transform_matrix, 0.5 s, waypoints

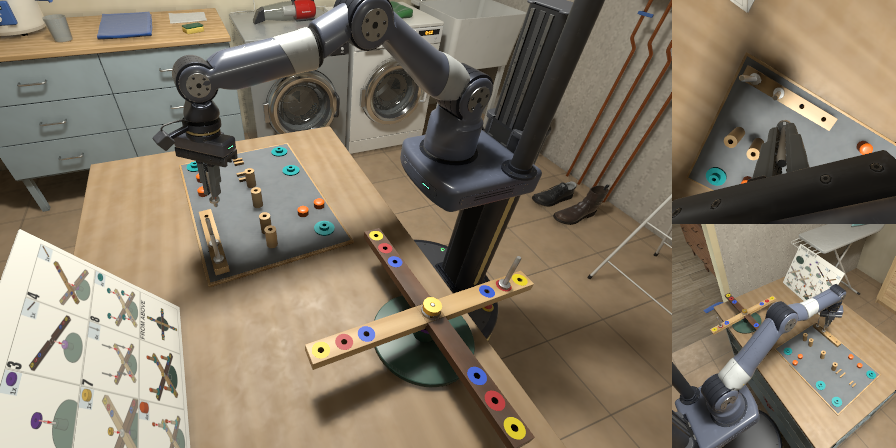R 715 85 154, 8 9 -99, 78 -63 1, 8. Base. Camera 696 766 636, -27 -69 -67, -94 34 2
matrix: 0.624 0.777 0.079 0.715 0.772 -0.629 0.089 0.085 0.119 0.005 -0.993 0.154; gripper: 0.008
base: 0.000 0.000 0.000

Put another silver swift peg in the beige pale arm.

matrix: 0.390 0.920 0.046 0.659 0.913 -0.393 0.108 0.216 0.117 -0.001 -0.993 0.235; gripper: 0.000
base: 0.000 0.002 0.000
